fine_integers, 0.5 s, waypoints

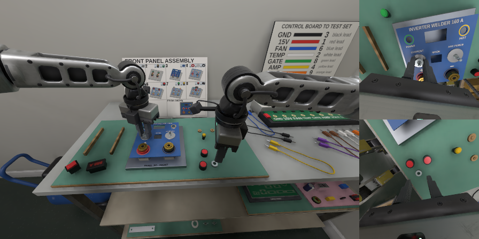R 351 -132 80, 0 0 -100, 96 -27 0, 39. L 448 107 74, 0 0 -100, -38 -93 0, 20. Base. Camera 127 -4 377, 80 -3 -60, -4 -100 0
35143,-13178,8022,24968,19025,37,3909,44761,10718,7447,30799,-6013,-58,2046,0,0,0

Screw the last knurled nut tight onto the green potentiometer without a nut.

35154,-13169,8016,24967,19025,32,3909,44858,10711,7543,23815,-20528,13,1081,-2,1,1
